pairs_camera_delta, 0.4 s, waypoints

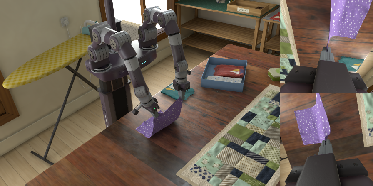R 89 125 1583, 36 60 71, 66 37 -65, 2. L 257 27 1700, 11 81 58, -66 -37 65, 2. Base. Camera 1214, -9 -82 -56

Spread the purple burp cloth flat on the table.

R: position x=+21 y=+25 z=-10 rotation rx=-0.3 ry=+0.2 rz=-0.1 grip=-2 | L: position x=+21 y=+26 z=-10 rotation rx=-0.2 ry=+0.0 rz=-0.2 grip=-1 | base forward=+0 left=+0 turn_left=+0.0
